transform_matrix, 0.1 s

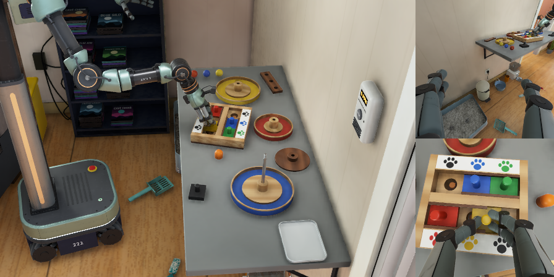R 575 -492 55, 41 -19 -89, -40 -92 1, 8, tips 0 -12 145, 12 14 147, -12 13 146. L 516 335 138, 61 -72 -34, -78 -62 -8, 126, tips 0 75 145, 12 -74 147, -12 -74 147. Base. Camera 54 -1945 1213, 26 73 -63, 94 -33 0
right matrix: 0.819 -0.399 0.412 0.575 -0.350 -0.917 -0.192 -0.492 0.455 0.013 -0.891 0.055; gripper: 0.008; thumb: 0.000 -0.012 0.145; index: 0.012 0.014 0.147; middle: -0.012 0.013 0.146
left matrix: 0.153 -0.780 0.607 0.516 -0.313 -0.621 -0.719 0.335 0.937 -0.079 -0.339 0.138; gripper: 0.126; thumb: 0.000 0.075 0.145; index: 0.012 -0.074 0.147; middle: -0.012 -0.074 0.147
base: 0.000 0.000 0.000

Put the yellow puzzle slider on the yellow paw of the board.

right matrix: 0.819 -0.399 0.412 0.586 -0.351 -0.917 -0.192 -0.475 0.455 0.012 -0.891 0.054; gripper: 0.000; thumb: 0.000 -0.002 0.141; index: 0.012 0.004 0.143; middle: -0.012 0.006 0.143
left matrix: 0.153 -0.780 0.607 0.516 -0.312 -0.621 -0.719 0.335 0.938 -0.080 -0.338 0.138
